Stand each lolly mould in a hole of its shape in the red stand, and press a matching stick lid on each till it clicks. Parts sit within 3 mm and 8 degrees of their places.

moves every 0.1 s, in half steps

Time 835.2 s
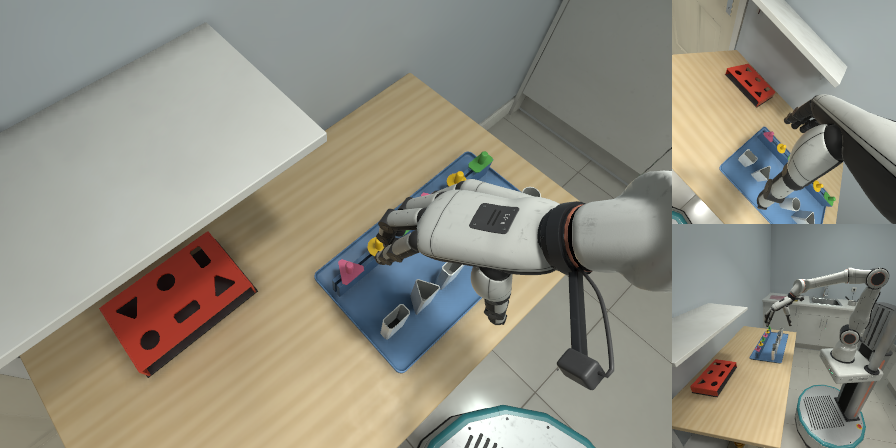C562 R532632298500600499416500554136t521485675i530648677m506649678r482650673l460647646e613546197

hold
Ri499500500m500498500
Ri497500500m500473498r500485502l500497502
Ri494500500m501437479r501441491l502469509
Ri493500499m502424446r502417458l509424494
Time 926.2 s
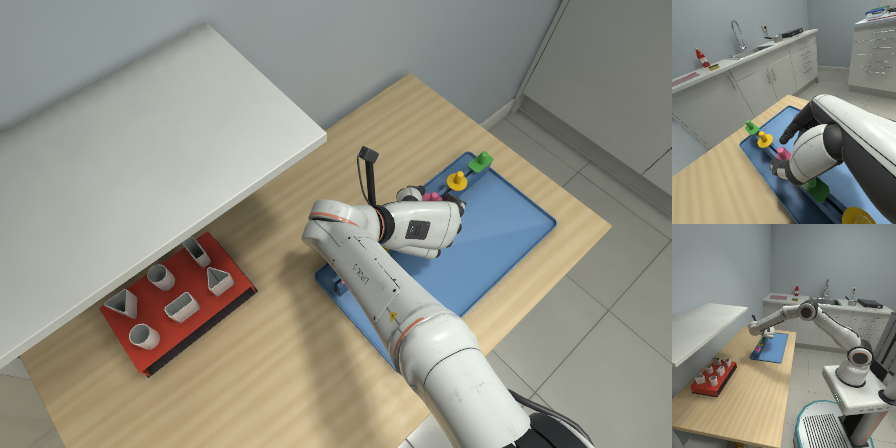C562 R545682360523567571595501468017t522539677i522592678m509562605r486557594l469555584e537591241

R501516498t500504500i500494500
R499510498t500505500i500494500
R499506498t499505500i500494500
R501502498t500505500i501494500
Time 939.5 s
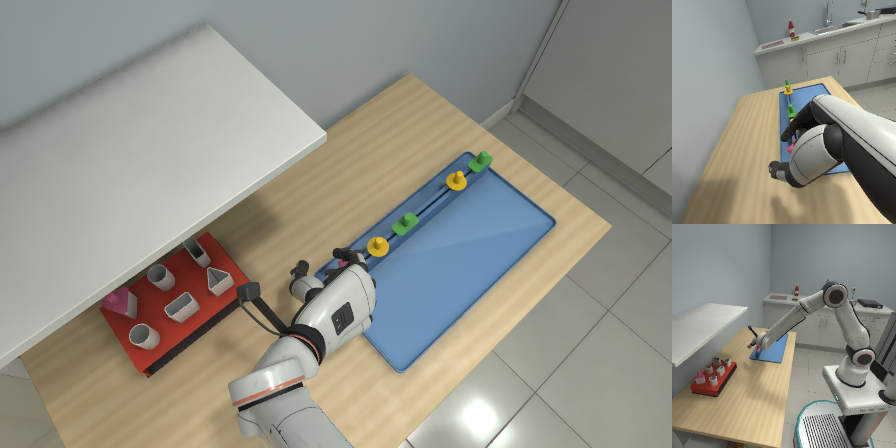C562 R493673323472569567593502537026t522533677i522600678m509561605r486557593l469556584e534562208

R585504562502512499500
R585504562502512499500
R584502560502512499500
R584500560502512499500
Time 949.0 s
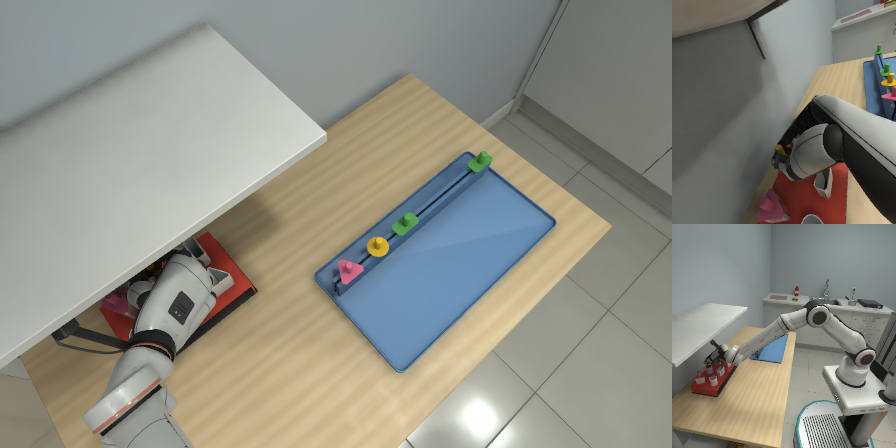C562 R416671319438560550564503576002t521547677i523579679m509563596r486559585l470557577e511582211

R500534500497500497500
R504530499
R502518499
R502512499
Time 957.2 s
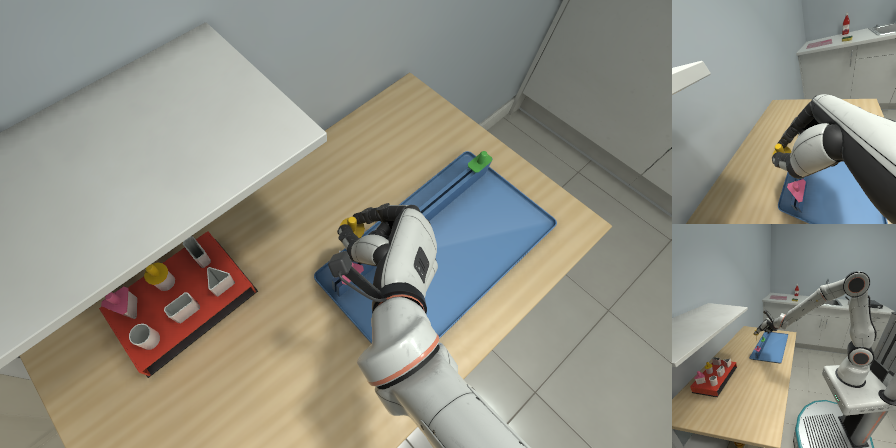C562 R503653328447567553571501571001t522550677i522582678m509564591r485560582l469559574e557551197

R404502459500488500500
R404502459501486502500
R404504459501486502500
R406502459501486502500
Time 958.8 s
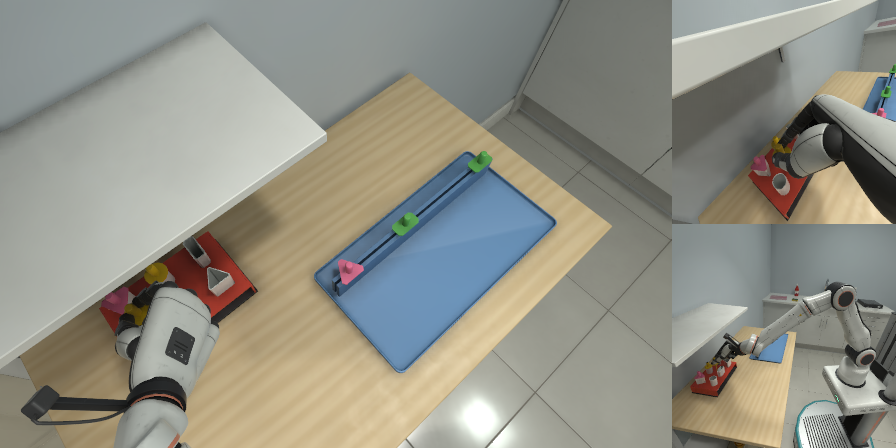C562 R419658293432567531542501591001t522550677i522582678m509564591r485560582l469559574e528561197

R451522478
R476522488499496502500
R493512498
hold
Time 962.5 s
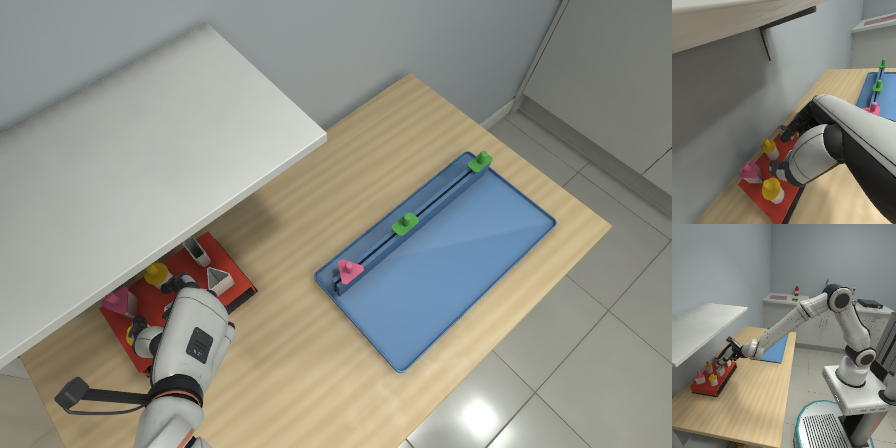C562 R428663299434565538551501586026t522534677i521599678m509561598r486556589l469557579e526563199

R595502553501526502500m500500503r500500503l501500502
R595508553502526499500r500500503l501500502
R595510553502526499500t499500500m500500503l500500502
R597508553502528501500m499500503r500501502l500500502
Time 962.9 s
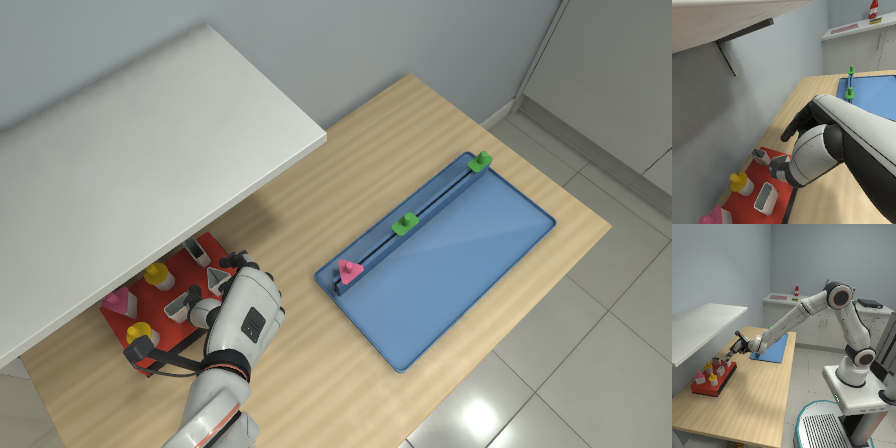C562 R449664311442564550566501575026t522533676i521600678m509561602r486556592l469557581e530562202

R595508553502528501500m499500503r500501502l500500502
R593508554502528499500m500501502l500500502
R595508553502528499500m500501502l501499502
R595508553502528501500m500501502
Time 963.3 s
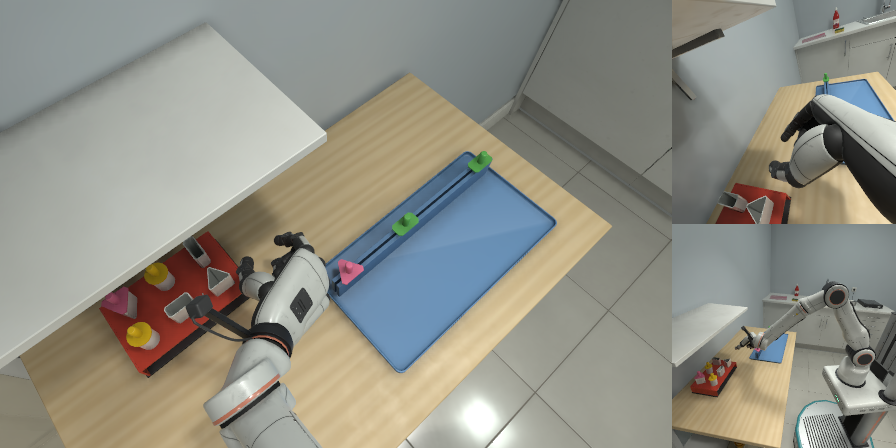C562 R470666324452563561580501561026t521534677i521601678m509561605r486557594l470556584e533562206

R593508552502526501500
R595508553502526499500
R593506552502526499500
R591506552502528499500
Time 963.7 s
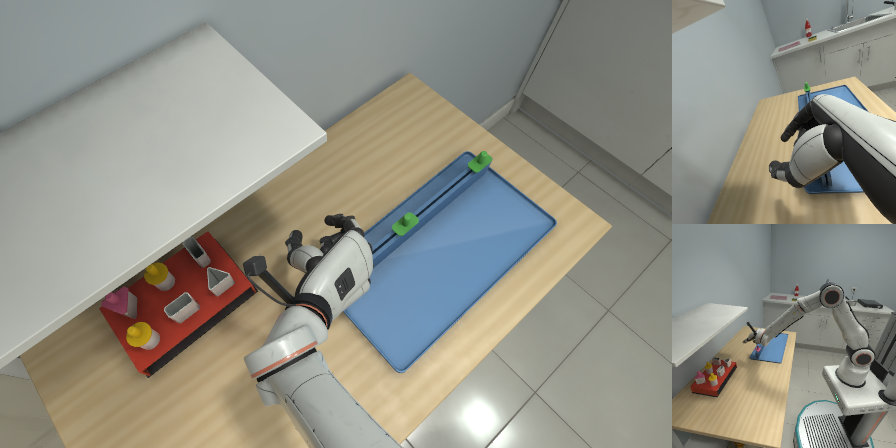C562 R490668336464562570590501545026t521534677i521601678m509561605r486557594l470556584e535564212

R591506552502528499500
R591508552502526499500
R593506554502526499500
R593506554502528499500
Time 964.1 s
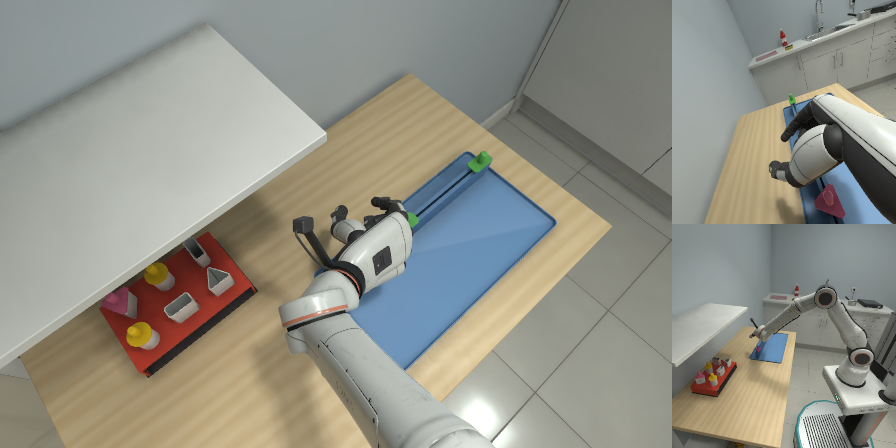C562 R511669348478561576596501527026t521534677i521601678m509561605r486557594l470556584e538568219

R593506554504528501500
R593506552504526499500
R591506552502526499500
R589506553502526499500
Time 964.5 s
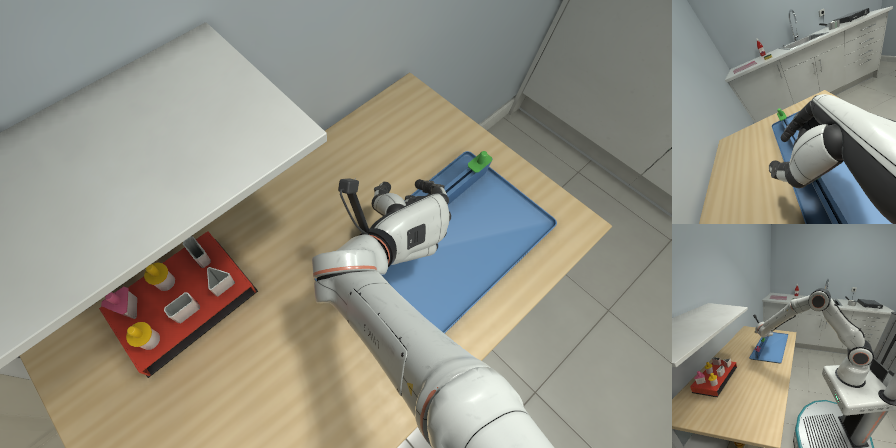C562 R531671360493560580600501508026t521534677i521601678m509561605r486557594l470556584e540573228

R591506554504526499500
R593506554504526499500
R591504554502526499500
R589504553502526499500
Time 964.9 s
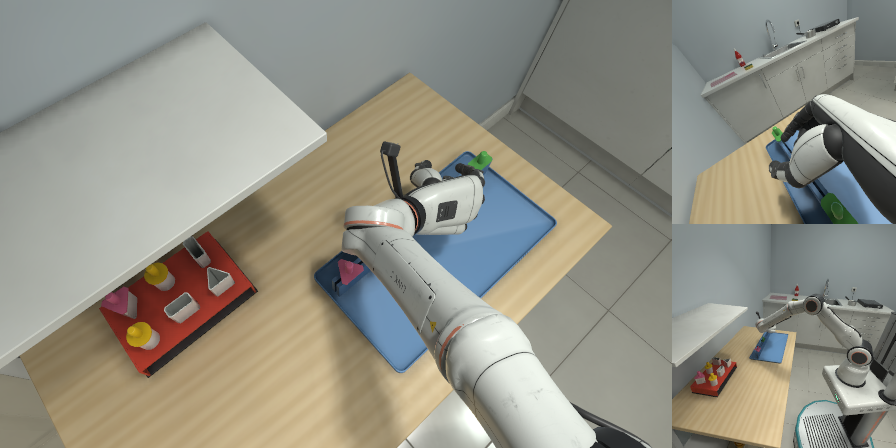C562 R552673372509559580599501488026t521534677i521601678m509561605r486557594l470556584e544583238

R591504552504526499500
R586506551504526499500
R579506547504524499500
R556508533502516499500
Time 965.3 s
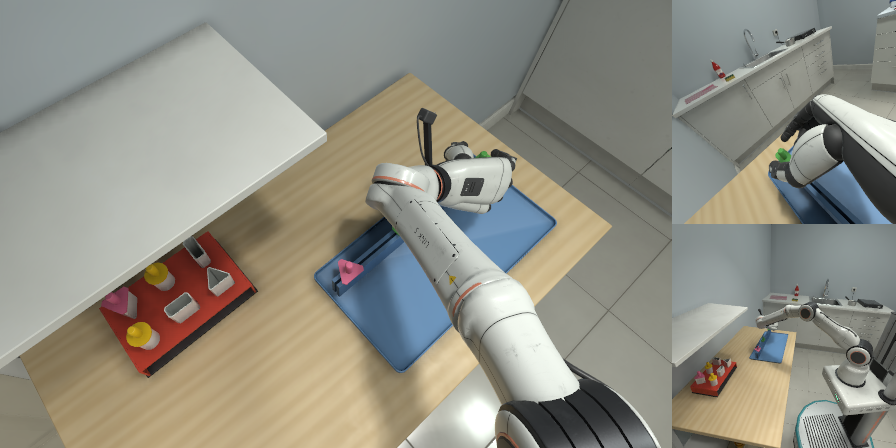C562 R571675383523558578596501471026t521534677i521601678m509561605r486557594l470556584e548597248

R536510519502510499500
R514504507
R504502501
hold
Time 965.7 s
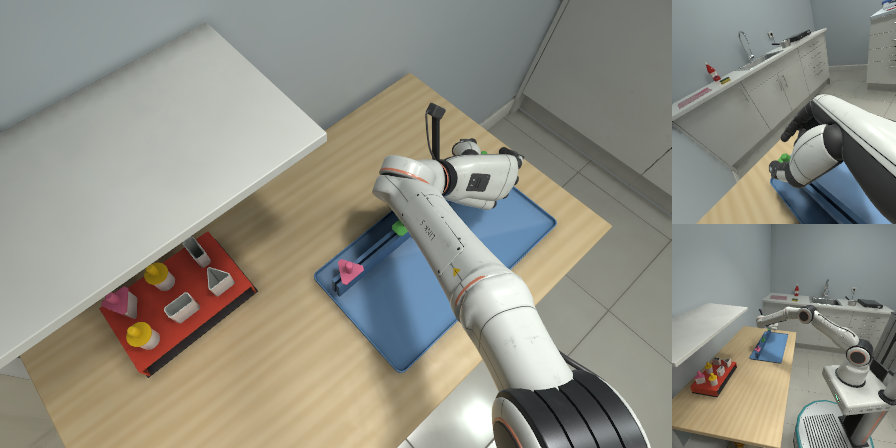C562 R574676385526558577595501468026t521534677i521601678m509561605r486557594l470556584e549602251

hold
R499504498t500502500i500496500
R499512498t500505500i500494500
R499520498i500494500
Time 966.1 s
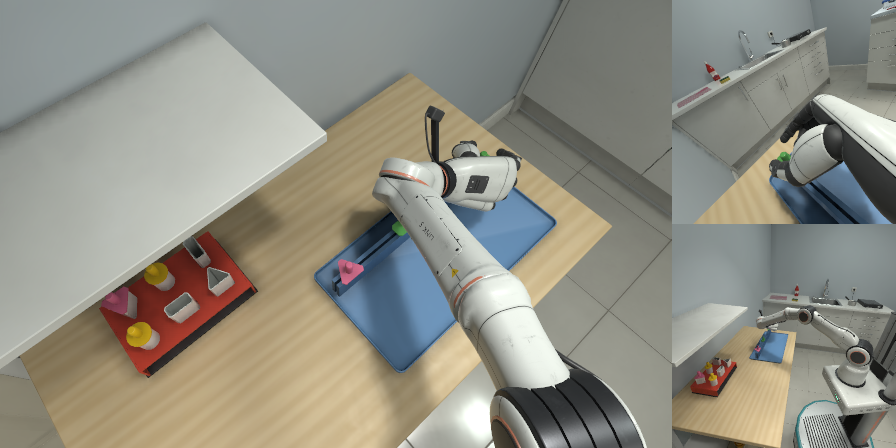C562 R574679385526558577595501468021t522537677i522596678m509561605r486557594l470556584e549603251

R499524498502500499500t500504500i500493500
R499524496t500504500i500493500
R499522496t500504500i500493500
R501514498t500504500i501493500
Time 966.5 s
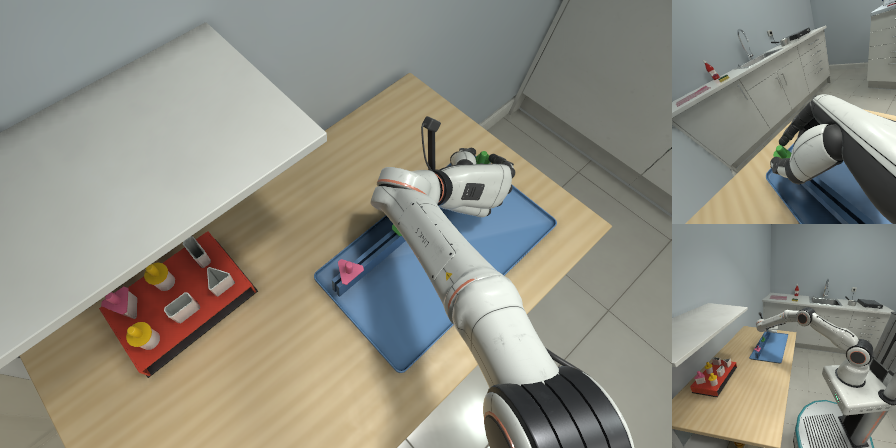C562 R573684385526557578595501468013t522541677i522589679m509561606r486557594l470556584e549606253

R501510498t500504500i501493500
R501504498t500504500i501493500
Rt499504500i500493500
Rt499504500i500493499
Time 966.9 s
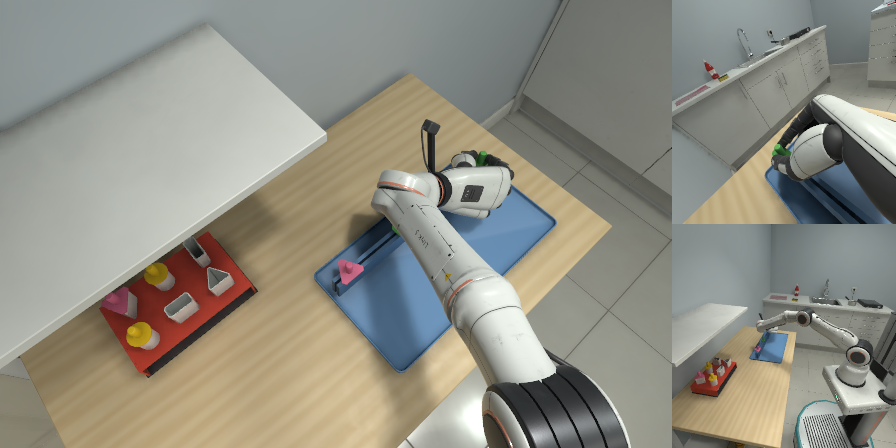C562 R574685385526557578595501468003t521547677i522581679m509561606r486557594l470556584e549607253

Rt500505500i500498499
Rt501502499i501495498
Rt501505498i502491498m500500497r499500497l500500498
Rt500506498m500499495r500500496l501500496
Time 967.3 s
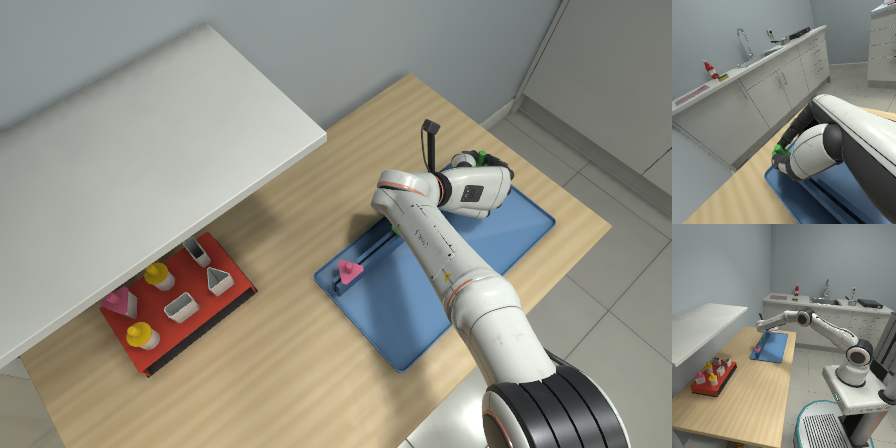C562 R574685385526557578595501468002t522547676i523579679m509562604r486557592l470556583e549607253

Rr500500496
R499494498m500500495r500500496l501501496
R499480498m500500495r500500496l500501496
R501458498m500500496r500501496
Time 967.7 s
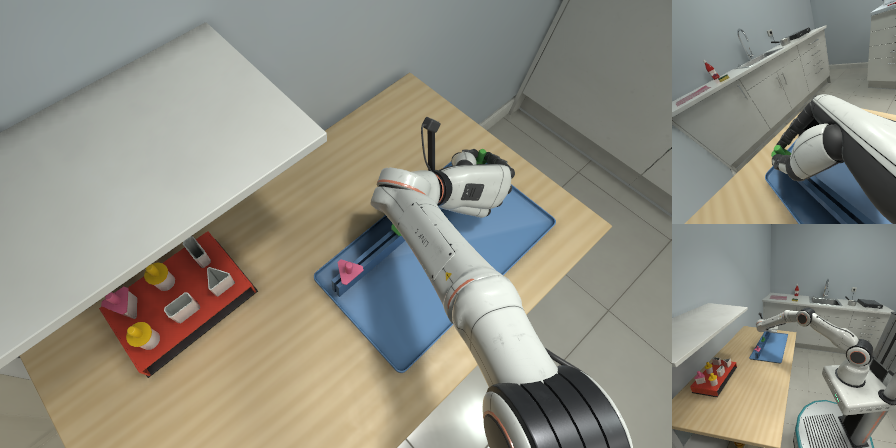C562 R573683385526557578595501468002t521547677i524578679m509561597r486557587l470557578e549607253

R501428496t501507498m500500496r500501496l500501497
R501408496
R495398495500498500500m500501497r499501497l500501498
R485398492500494500500
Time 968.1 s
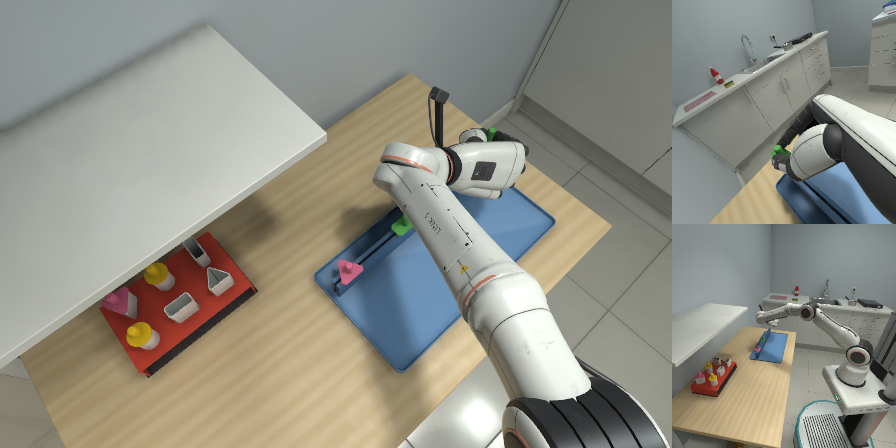C562 R573664385525557578595501469002t521547676i524578679m509562593r486558583l469558575e550597249

R459416480500486500500i500493497m500502498r499502498l500501499
R434440468502478499500
R415472461504472499500
R411490460504470499500
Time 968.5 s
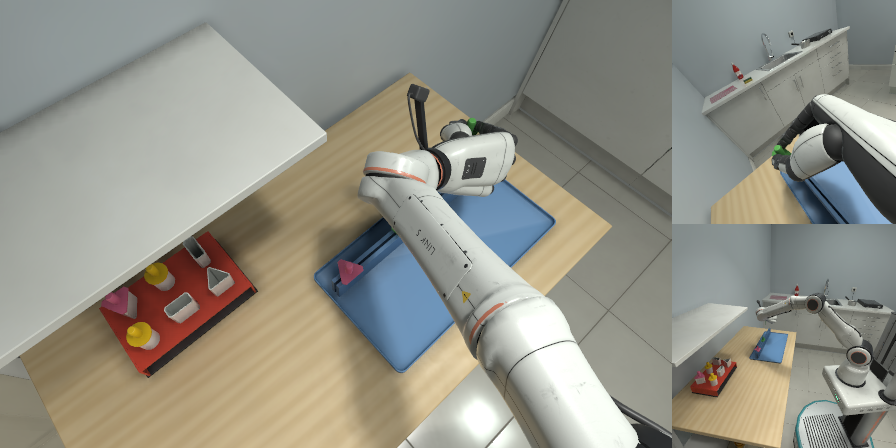C562 R557653378511556582599501486003t521547676i523578678m509564592r485559582l469559574e548582239

R406502459502468499500
R406502459502468501500
R408500458502468501500
R409500460502468501500
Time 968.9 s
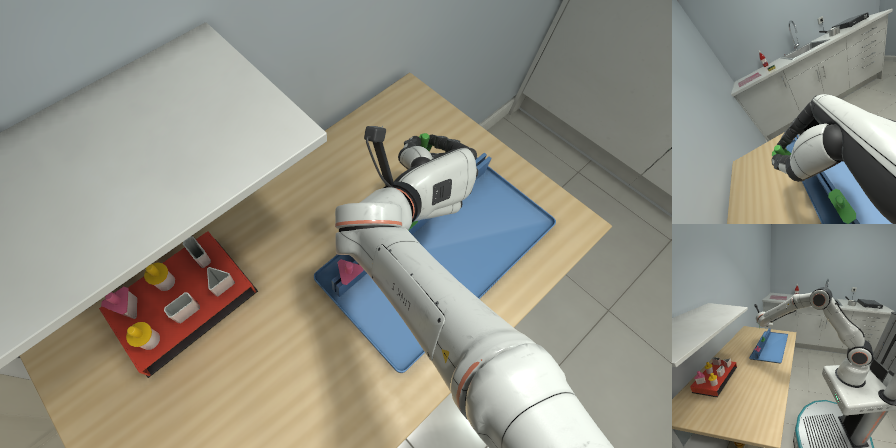C562 R535654370491554584600501510003t521547676i523578678m509564592r485559582l469559574e545573230

R406502459502466501500
R408502458502466501500
R411500462502468501500
R407500463502466501500
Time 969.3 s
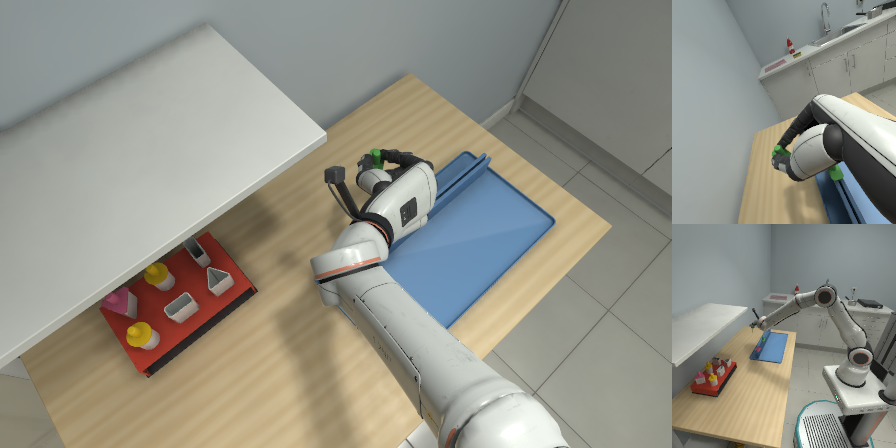C562 R514655362471552580594500534003t521547676i523578678m509564592r485559582l469559574e543567223

R407502463502466501500
R409500462502468501500
R409500462502468501500
R407500463503466503500
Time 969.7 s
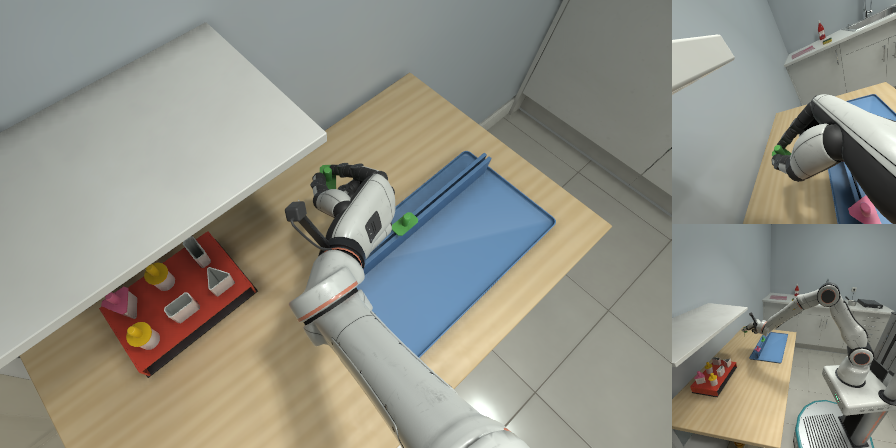C562 R492655354453551572584500555003t521547676i523578678m509564592r485559582l469559574e541565218

R408500465501466504500
R408500467501466504500
R408500465503466503500
R408500465503466503500
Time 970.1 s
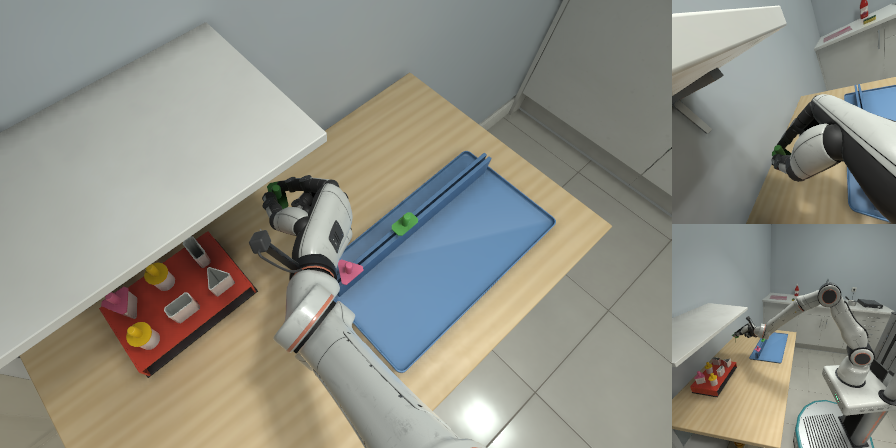C562 R471656346436549559568501573003t521547676i523578678m509564592r485559582l469559574e539565216

R408500467501466504500
R406500467501466504500
R404500466501466504500
R406500467501468504500
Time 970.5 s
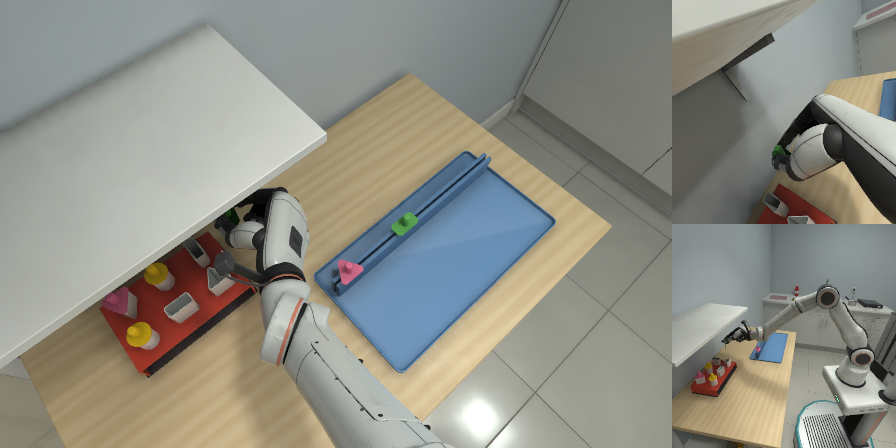C562 R449657338422547542548502588003t521547676i523578678m509564592r485559582l469559574e536566216

R411506470503468503500
R422512473503472503500
R445520481501480502500
R471520491501488502500t502507498i501494498
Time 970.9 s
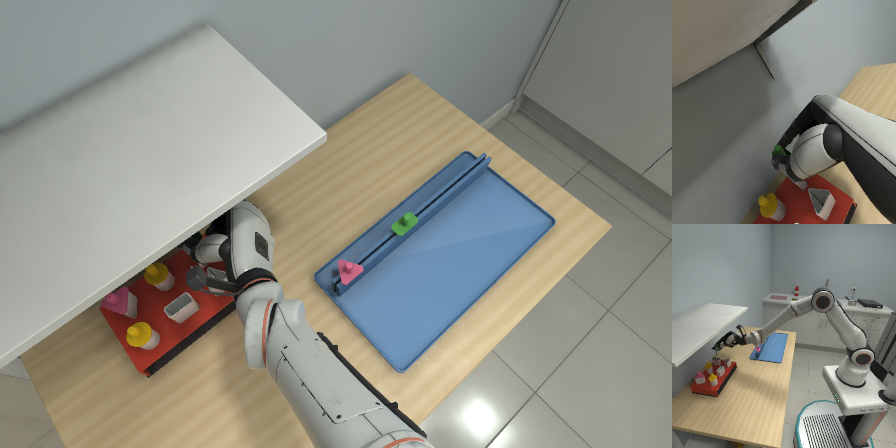C562 R434661332416546528532501595003t521547676i523578678m509564592r485559582l469559574e532570219

R491512498
R500502500
hold
hold
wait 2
